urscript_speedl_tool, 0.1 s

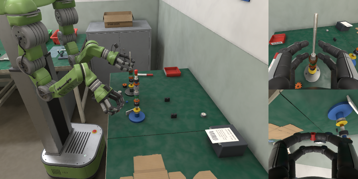R -79 553 666, 68 67 -29, 40 0 92, 7, tips 19 -11 130, 18 12 130, -18 5 129, -18 -5 130. L -30 476 992, 91 38 -17, -18 0 -98, 23, tips 18 19 147, 18 -19 147, -18 -19 147, -18 19 146. Base. Camera 678, -1 55 84, 100 2 0

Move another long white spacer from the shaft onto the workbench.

speedl(in_tool([0.000, 0.000, 0.000, 0.00, 0.00, 0.00]), a=5) # right
rq_move(255) # right
set_thumb([0.000, 0.000, 0.000]) # right
set_index([0.000, 0.000, 0.000]) # right
set_middle([0.000, 0.000, 0.000]) # right
set_ring([0.000, 0.000, 0.000]) # right
speedl(in_tool([-0.005, 0.008, -0.002, 0.00, 0.00, 0.00]), a=5) # left
rq_move(217) # left
set_thumb([0.000, -0.031, -0.003]) # left
set_index([0.000, 0.034, -0.001]) # left
set_middle([0.000, 0.032, -0.003]) # left
set_ring([0.000, -0.024, -0.001]) # left
set_base([0.000, 0.000, 0.00])
